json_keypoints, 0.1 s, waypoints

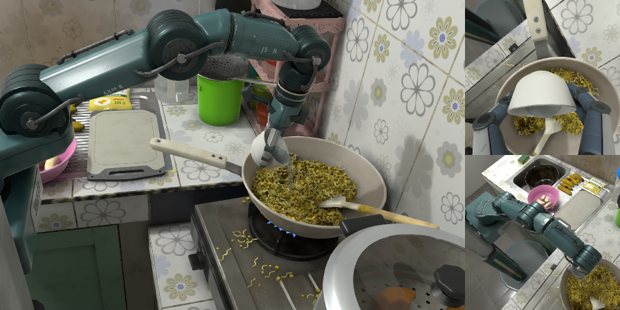R 170 -535 985, 9 15 -98, 86 -50 0, 68, tips 0 -43 122, 10 39 123, -10 39 123. Camera -519 -248 1495, 78 -24 -58, -24 -97 8
{"arm": {"points": [159.4, -553.1, 1103.6, 132.1, -513.0, 985.4, 207.9, -557.0, 985.5], "thumb": [0.0, -42.7, 122.1], "index": [9.7, 39.4, 123.2], "middle": [-9.7, 39.4, 123.2]}}

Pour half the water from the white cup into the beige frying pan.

{"arm": {"points": [157.2, -556.4, 1104.4, 138.2, -517.3, 986.7, 201.2, -554.0, 986.9], "thumb": [0.0, -25.1, 121.3], "index": [9.7, 23.6, 122.2], "middle": [-9.7, 23.6, 122.2]}}
